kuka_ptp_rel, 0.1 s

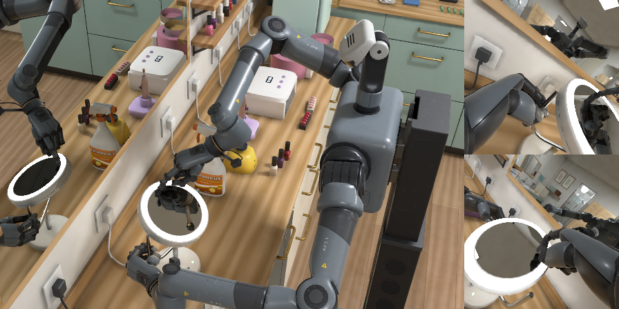R joints 107 32 -91 101 -128 54 -96, 525 165 266, 23 13 -97, 84 47 26, 0, tips 35 78 94, 30 110 121, 6 40 65, -13 37 59. L joints -9 61 4 95 136 -43 -2, 553 348 182, 15 -95 -28, -99 -15 -2, 0, tips 17 -38 123, 24 -52 124, 6 -55 124, -13 -53 120. Torso joints 688. Camera 38 1379 1423, 21 -75 -62, -95 -30 3

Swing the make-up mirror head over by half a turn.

R: PTP_REL {A1 -0.60, A2 -0.20, A3 -0.34, A4 -0.61, A5 -0.32, A6 -0.65, A7 -0.17}
R: GRIP(0.1)
L: PTP_REL {A1 -0.01, A2 0.03, A3 -0.02, A4 0.07, A5 -0.01, A6 0.06, A7 0.03}
